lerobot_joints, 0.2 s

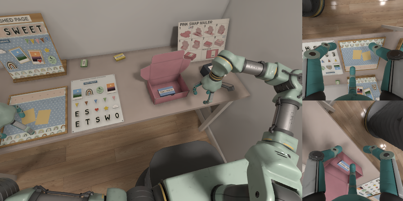R joints 111 43 -95 111 -110 115 97, 444 -200 176, -1 0 -100, -38 92 0, 61, tips 0 -38 147, 33 19 147, -33 19 147. L joints 135 73 -117 68 -139 138 59, 410 627 231, 2 5 -100, -48 88 3, 89, tips 0 53 146, 45 -26 146, -45 -26 147. Torso joints 263. Base. Camera 87 210 822, 50 -17 -85, -23 -97 7
{"right_j1.pos": 111.0, "right_j2.pos": 43.1, "right_j3.pos": -95.0, "right_j4.pos": 110.7, "right_j5.pos": -110.3, "right_j6.pos": 114.6, "right_j7.pos": 97.0, "right_grip.pos": 43, "right_thumb_x.pos": 0.0, "right_thumb_y.pos": -38.4, "right_thumb_z.pos": 147.0, "right_index_x.pos": 32.9, "right_index_y.pos": 19.3, "right_index_z.pos": 146.9, "right_middle_x.pos": -33.4, "right_middle_y.pos": 19.2, "right_middle_z.pos": 147.0, "left_j1.pos": 135.0, "left_j2.pos": 72.7, "left_j3.pos": -117.4, "left_j4.pos": 68.4, "left_j5.pos": -139.1, "left_j6.pos": 137.7, "left_j7.pos": 58.8, "left_grip.pos": 63, "left_thumb_x.pos": 0.0, "left_thumb_y.pos": 52.6, "left_thumb_z.pos": 146.2, "left_index_x.pos": 45.5, "left_index_y.pos": -26.4, "left_index_z.pos": 146.3, "left_middle_x.pos": -45.2, "left_middle_y.pos": -26.3, "left_middle_z.pos": 146.7, "t1.pos": 263.2, "forward.pos": 0.0, "left.pos": 0.0, "turn_left.pos": 0.0}

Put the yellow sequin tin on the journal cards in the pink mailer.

{"right_j1.pos": 110.9, "right_j2.pos": 43.1, "right_j3.pos": -95.0, "right_j4.pos": 110.6, "right_j5.pos": -110.3, "right_j6.pos": 114.6, "right_j7.pos": 96.9, "right_grip.pos": 42, "right_thumb_x.pos": 0.0, "right_thumb_y.pos": -38.4, "right_thumb_z.pos": 147.1, "right_index_x.pos": 33.4, "right_index_y.pos": 18.8, "right_index_z.pos": 146.2, "right_middle_x.pos": -33.3, "right_middle_y.pos": 19.1, "right_middle_z.pos": 147.1, "left_j1.pos": 134.8, "left_j2.pos": 72.6, "left_j3.pos": -117.4, "left_j4.pos": 68.2, "left_j5.pos": -139.0, "left_j6.pos": 137.6, "left_j7.pos": 58.8, "left_grip.pos": 63, "left_thumb_x.pos": 0.0, "left_thumb_y.pos": 52.6, "left_thumb_z.pos": 146.1, "left_index_x.pos": 45.7, "left_index_y.pos": -26.7, "left_index_z.pos": 146.3, "left_middle_x.pos": -45.5, "left_middle_y.pos": -26.5, "left_middle_z.pos": 146.7, "t1.pos": 263.2, "forward.pos": -1.0, "left.pos": 21.7, "turn_left.pos": -5.1}
